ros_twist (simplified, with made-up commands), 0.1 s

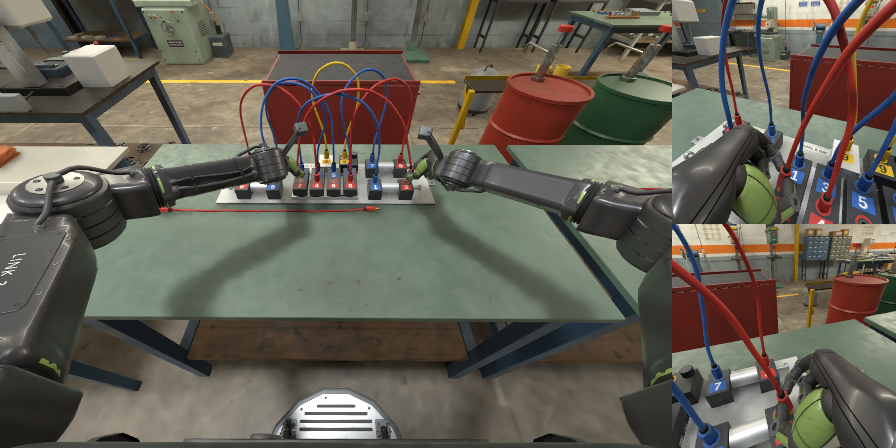R 689 -213 82, 40 47 -79, 81 -58 7, 3, tips 18 34 107, 19 58 108, 7 46 62, -10 43 55, -22 43 50. L 696 112 84, 43 -42 -80, -76 -64 -7, 3, tips 20 -33 107, 18 -58 108, 7 -45 63, -11 -44 56, -22 -42 51. Base. Head 0 49. Camera 104 -1 529, 66 0 -75, 0 -100 0

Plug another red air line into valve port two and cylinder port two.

right_twist: {linear: {x: 0.027, y: 0.046, z: -0.005}, angular: {x: 0.00, y: 0.00, z: 0.00}}
right_gripper: {position: 0.000}
right_thumb: {thumb_x: -0.010, thumb_y: -0.050, thumb_z: 0.030}
right_index: {index_x: -0.020, index_y: 0.040, index_z: 0.030}
right_middle: {middle_x: 0.000, middle_y: 0.000, middle_z: 0.000}
right_ring: {ring_x: 0.000, ring_y: 0.000, ring_z: 0.000}
right_little: {little_x: 0.000, little_y: 0.000, little_z: 0.000}
left_twist: {linear: {x: 0.033, y: -0.048, z: -0.012}, angular: {x: 0.00, y: 0.00, z: 0.00}}
left_gripper: {position: 0.000}
left_thumb: {thumb_x: -0.010, thumb_y: 0.020, thumb_z: 0.012}
left_index: {index_x: -0.010, index_y: -0.018, index_z: 0.019}
left_middle: {middle_x: 0.000, middle_y: 0.000, middle_z: 0.000}
left_ring: {ring_x: 0.000, ring_y: 0.000, ring_z: 0.000}
left_little: {little_x: 0.000, little_y: 0.000, little_z: 0.000}
cmd_vel: {linear: {x: 0.000, y: 0.000}, angular: {z: 0.00}}
head: {pan: 0.00, tilt: 0.00}
